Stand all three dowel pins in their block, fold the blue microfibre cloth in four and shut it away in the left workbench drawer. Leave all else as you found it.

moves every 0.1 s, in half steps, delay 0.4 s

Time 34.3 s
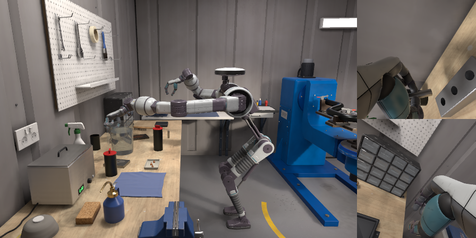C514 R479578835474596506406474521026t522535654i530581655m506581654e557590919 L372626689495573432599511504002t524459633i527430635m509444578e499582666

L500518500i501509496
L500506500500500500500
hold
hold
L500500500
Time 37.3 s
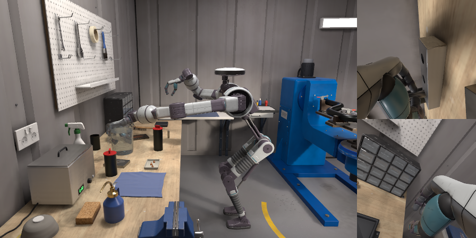C514 R479578835474596506406474521026t522535654i530581655m506581654e557590918 L374639689492543410600506494002t524459633i527430636m509444578e497588673

hold
hold
Lt502495498i501505498
L500500500t501500500i500501500
L499498498t500501500i500499500
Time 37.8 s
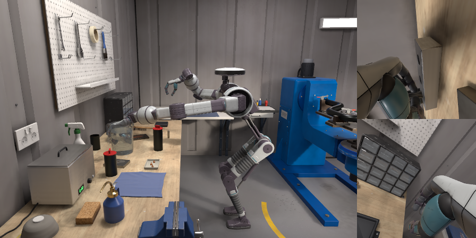C514 R479578835474596506406474521026t522535654i530581655m506581654e557590919 L374640689492543410600506494002t524459633i527430636m509444578e497589674

L499498498
L499496498t500500499i500499499
L500492500t500501500
L503478501t500505500i499495499m500500501
L510466502502500499500t500510502i499488499m500501506
L535464507511504495500t500508500i499489500m500500507e516470452
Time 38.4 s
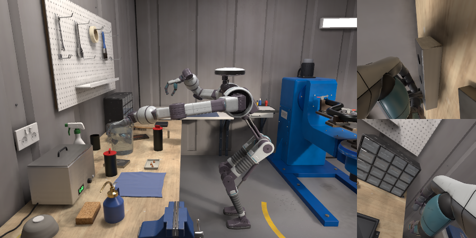C514 R479578835474596506406474521026t522535654i530581655m506581654e557591919 L374640689492543410600506494005t524461633i527428636m509444578e497589674

L566472511521510493500t500503500m500500507e530468418
L591480515528512490500t500499499i500499500m500500507e543474399
L606488518532512488500t500497500m500501506e553484395
L609492521533514486500t500498500m500501505e557492399
L609492521533514486500e558496407
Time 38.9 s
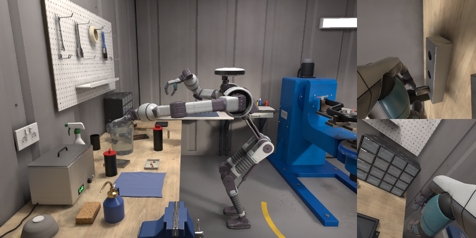C514 R478579836475597506406474521026t522535654i530581655m506581654e557591919 L379634691491548413600505492019t524470633i526416635m509445585e499586669

L609492521535512485500e561498413
L611494520535512485500e561502419
L608494519536512487500e563502425
L608492519536514487500e567502428
L608494519535514485500e570502431
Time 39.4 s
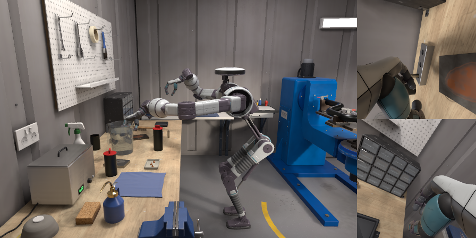C514 R479579835474597506406474521026t522535654i530581655m506581654e557590919 L409632697486573433597498478016t524467633i526416635m509446593e515581638

L608496519535514485500e572504434
L608494519535514485500e575504437
L608498519535514485500e577508441
L604494519533514486500e576504448
L601496517533512486500e575504452
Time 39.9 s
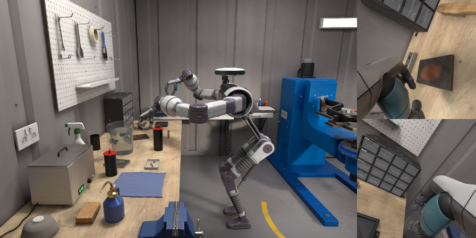C514 R479578835474596506406474521026t522535654i530581655m506581654e557591919 L435631702487589456594496465016t524467633i526416635m509446593e529582622

L591496515531512487500e576502454
L580500514528510488500
L564506512522510491500
L550514509518508492500
L530522504
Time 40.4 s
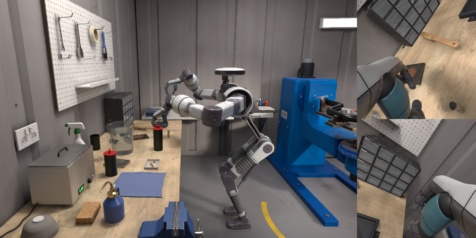C514 R479578835474596506406474521026t522535654i530581655m506581654e557590919 L463630707494599484588498453016t524467633i526416635m509446593e549583607

L514526503505502496500
L503520503503500497500
L500508500
hold
hold
